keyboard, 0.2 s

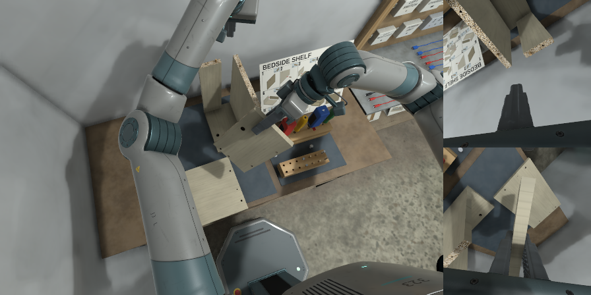R 109 576 277, -50 86 -11, -47 -38 -80, 18. L 27 492 551, 5 89 46, -99 0 11, 0. Base. Camera 1810, 0 94 35, 100 0 0

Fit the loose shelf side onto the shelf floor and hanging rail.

R> a16 r5 w6 i12 q5 j7 x18
